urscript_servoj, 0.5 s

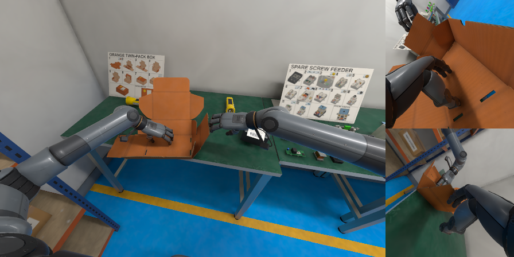R joints 62 67 -65 114 103 -26 -52, 586 -35 929, 43 30 -85, -6 95 31, 56, tips 17 10 124, 27 83 125, 6 83 125, -16 84 121. L joints 27 62 -30 101 93 -60 -64, 581 244 820, 26 -1 -96, -10 99 -4, 71, tips 16 -3 123, 28 -90 124, 6 -90 124, -16 -90 121. Torso joints 593. Base. Head 9 43. Camera 130 11 1354, 72 12 -68, 16 -99 0
servoj([1.0839, 1.1635, -1.1384, 1.9857, 1.8001, -0.4563, -0.9096]) # right
rq_move(106) # right
set_thumb([0.017, 0.010, 0.124]) # right
set_index([0.027, 0.083, 0.125]) # right
set_middle([0.006, 0.083, 0.125]) # right
set_ring([-0.016, 0.084, 0.121]) # right
servoj([0.4761, 1.0831, -0.5152, 1.7673, 1.6171, -1.0458, -1.1091]) # left
rq_move(67) # left
set_thumb([0.016, -0.003, 0.123]) # left
set_index([0.028, -0.090, 0.124]) # left
set_middle([0.006, -0.090, 0.124]) # left
set_ring([-0.016, -0.090, 0.121]) # left
set_torso([0.593])
set_base([0.000, 0.000, 0.0000])
set_head([0.1588, 0.7498])

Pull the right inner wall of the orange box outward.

servoj([1.3098, 1.1078, -1.2284, 1.9678, 1.6242, -0.6298, -0.5634]) # right
rq_move(96) # right
set_thumb([0.017, 0.007, 0.124]) # right
set_index([0.027, 0.086, 0.125]) # right
set_middle([0.006, 0.087, 0.125]) # right
set_ring([-0.016, 0.087, 0.121]) # right
servoj([0.4632, 1.1011, -0.5073, 1.7887, 1.5918, -1.0211, -1.0367]) # left
rq_move(81) # left
set_thumb([0.017, -0.007, 0.123]) # left
set_index([0.028, -0.087, 0.124]) # left
set_middle([0.006, -0.087, 0.124]) # left
set_ring([-0.016, -0.087, 0.121]) # left
set_base([0.000, 0.000, -0.0002])
set_head([0.1617, 0.7494])
